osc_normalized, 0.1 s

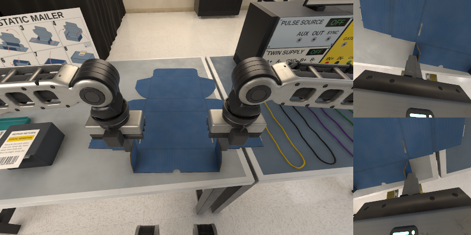R 320 -132 73, -1 0 -100, -1 -100 0, 0. L 322 125 73, 0 0 -100, -1 -100 0, 0. Base. Head -1 50. Camera 117 -1 434, 65 -1 -76, -2 -100 0

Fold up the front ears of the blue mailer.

[0.001, 0.079, -0.054, 0.000, 0.000, 0.000, 1.00, -0.001, -0.082, -0.054, 0.000, 0.000, 0.000, 1.00, 0.000, 0.000, 0.000, 0.000, 0.000]
